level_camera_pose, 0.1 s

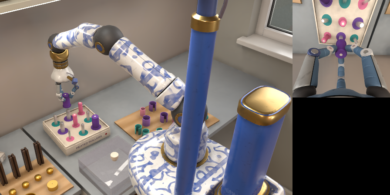R -331 804 1178, 1 100 0, -96 1 -26, 25, tips 0 -21 146, 17 10 146, -18 10 146. Base. Camera 1750, 1 56 83, 100 -2 0
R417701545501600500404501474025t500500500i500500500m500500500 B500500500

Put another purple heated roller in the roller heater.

R417707545501600501404501474009t500510495i487492493m511493494
